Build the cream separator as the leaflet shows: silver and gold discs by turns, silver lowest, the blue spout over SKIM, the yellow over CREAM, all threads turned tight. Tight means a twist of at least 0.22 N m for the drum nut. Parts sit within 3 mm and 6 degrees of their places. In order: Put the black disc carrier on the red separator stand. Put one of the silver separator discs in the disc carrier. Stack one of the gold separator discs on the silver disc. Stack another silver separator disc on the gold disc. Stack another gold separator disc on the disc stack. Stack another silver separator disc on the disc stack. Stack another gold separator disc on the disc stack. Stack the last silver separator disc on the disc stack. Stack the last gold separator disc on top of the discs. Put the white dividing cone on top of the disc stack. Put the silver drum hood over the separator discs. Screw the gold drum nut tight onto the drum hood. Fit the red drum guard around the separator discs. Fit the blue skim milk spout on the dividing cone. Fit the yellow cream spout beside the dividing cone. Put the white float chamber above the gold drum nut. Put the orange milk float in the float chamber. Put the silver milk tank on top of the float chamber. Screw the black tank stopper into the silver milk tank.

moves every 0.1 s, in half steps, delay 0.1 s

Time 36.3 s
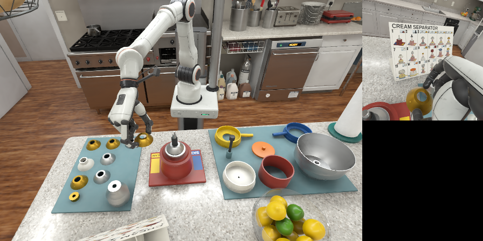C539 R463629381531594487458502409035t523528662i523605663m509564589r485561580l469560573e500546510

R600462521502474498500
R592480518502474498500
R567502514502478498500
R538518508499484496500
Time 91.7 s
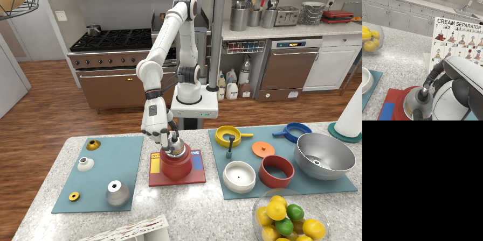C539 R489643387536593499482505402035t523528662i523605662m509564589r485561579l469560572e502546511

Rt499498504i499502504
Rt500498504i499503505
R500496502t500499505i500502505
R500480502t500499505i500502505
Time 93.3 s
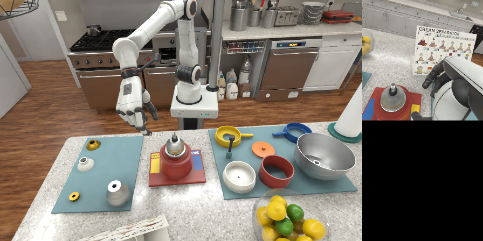C539 R465626394535594498482504402040t522524670i522609670m509562605r486558591l470555584e500546514

R398538534500500502500r500499502
R400540534
R402540533
R402542533500500502500
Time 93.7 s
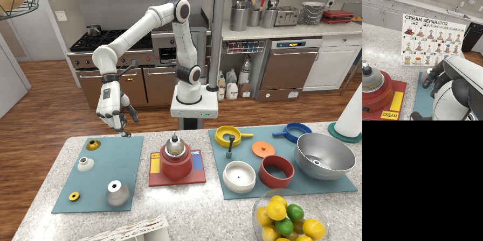C539 R443634402535594498482504402040t522524670i522609670m509562605r486557594l470555584e491548508

R402542533
R402542533
R404544533498500502500
R406546533
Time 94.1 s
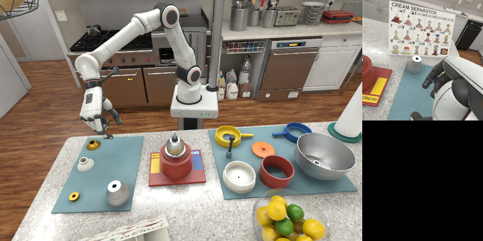C539 R421644409535594498483504402040t522524670i522609670m509562605r486557594l470555584e478552502

R406548533
R406552533500502502500
R410554530
R421556526
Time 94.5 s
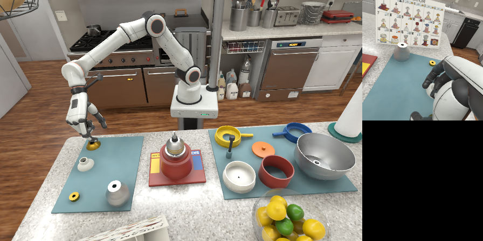C539 R399655416535594497483503402040t522524670i522609670m509562605r486557594l470555584e463561499

R433556525498500502500
R456546517
R479532507
R494516503
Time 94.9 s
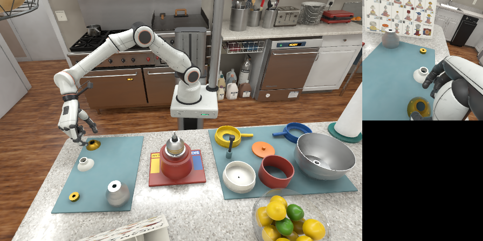C539 R383668421535593496483503402040t522524670i522609670m509562605r486557594l470555584e449572497

hold
hold
hold
hold
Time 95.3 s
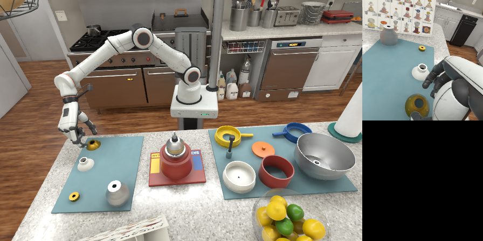C539 R383669421534594496482502402040t522524670i522609670m509562605r486557594l470555584e449572497

hold
R504498499
hold
hold
hold
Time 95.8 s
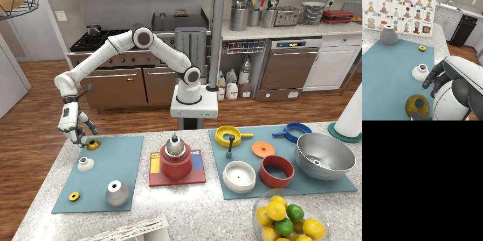C539 R383669421534594496482502402040t522524670i522609670m509562605r486557594l470555584e449571497

R502520502
R502540502
R502548502
R502536502
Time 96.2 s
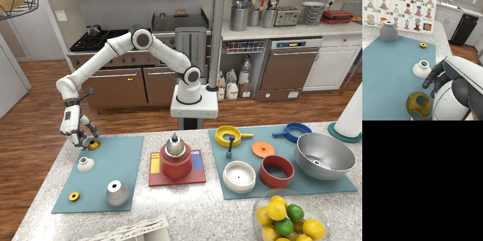C539 R383675421535594496482503402040t522524670i522609670m509562605r486557594l470555584e448573496

R502520502
R502512502t499500500i499500501
hold
Rt498500500
R503514504t498503496i499498495
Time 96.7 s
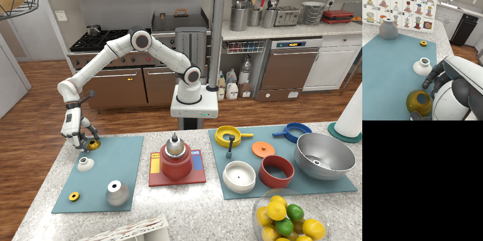C539 R383678421534594496482502402040t523523670i522608670m509562605r486557594l470555584e447574496

R503518504t499506491i500496491
R502522502t500506491i501495491
R504520497t500505491i502496492
R504516499t498504502i500495501r500500499
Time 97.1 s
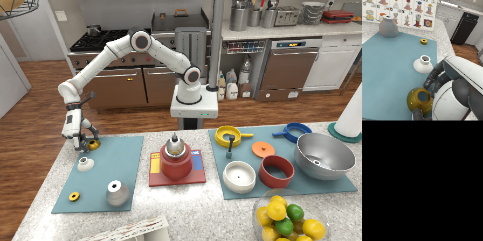C539 R383680421534594497482503402035t524527661i522606661m509562605r486557594l470555584e446575496

Rt498512501i501486500m500500496r500500496l500501497
R504508501t498521499i502479498l501500496
R504504501t499524495i503477494m500500495r500500496l501501496
R504494501t500525492i504477491m500500495r500500496l501501496
